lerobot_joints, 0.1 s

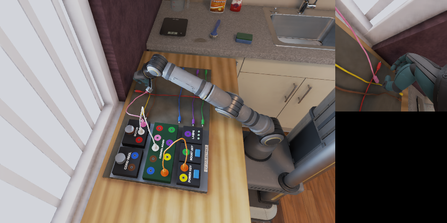R joints -8 48 -44 30 14 72 1, 639 -117 977, -10 -28 -95, 94 -34 0, 10, tips 15 23 91, 14 56 92, 5 36 62. Torso joints 356. Base. Camera 436 521 1623, 9 -61 -79, -99 -14 -1
{"j1.pos": -8.2, "j2.pos": 47.9, "j3.pos": -43.9, "j4.pos": 29.7, "j5.pos": 14.2, "j6.pos": 72.4, "j7.pos": 0.6, "grip.pos": 12, "thumb_x.pos": 14.9, "thumb_y.pos": 23.4, "thumb_z.pos": 90.8, "index_x.pos": 14.3, "index_y.pos": 55.6, "index_z.pos": 92.0, "middle_x.pos": 5.3, "middle_y.pos": 36.2, "middle_z.pos": 62.2, "t1.pos": 356.3, "forward.pos": 0.0, "left.pos": 0.0, "turn_left.pos": 0.0}

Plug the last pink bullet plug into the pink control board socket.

{"j1.pos": -14.2, "j2.pos": 42.7, "j3.pos": -44.8, "j4.pos": 46.6, "j5.pos": 12.2, "j6.pos": 61.8, "j7.pos": -1.4, "grip.pos": 12, "thumb_x.pos": 15.3, "thumb_y.pos": 23.0, "thumb_z.pos": 90.8, "index_x.pos": 14.2, "index_y.pos": 56.0, "index_z.pos": 91.9, "middle_x.pos": 5.2, "middle_y.pos": 36.5, "middle_z.pos": 63.0, "t1.pos": 356.3, "forward.pos": 0.1, "left.pos": 0.0, "turn_left.pos": 0.0}
